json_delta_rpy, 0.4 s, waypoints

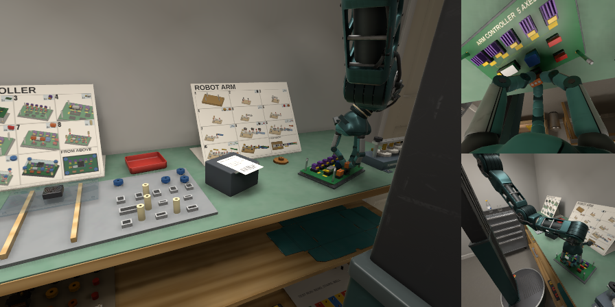R 323 -390 56, -9 0 -100, -71 -70 6, 10, tips 0 -13 151, 11 6 151, -12 7 151. Base. Camera -170 290 365, 83 -43 -36, -45 -89 3

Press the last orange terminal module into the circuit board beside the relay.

{"arm": {"position": {"x": 1.1, "y": 0.2, "z": -7.5}, "rotation": {"roll": -0.4, "pitch": 0.3, "yaw": 0.0}, "grip": 0.00, "thumb": {"thumb_x": -1.0, "thumb_y": 14.9, "thumb_z": -8.0}, "index": {"index_x": -13.1, "index_y": -9.1, "index_z": -8.2}, "middle": {"middle_x": 16.0, "middle_y": -16.0, "middle_z": -12.0}}, "base": {"forward": 0.1, "left": 0.0, "turn_left": 0.0}}
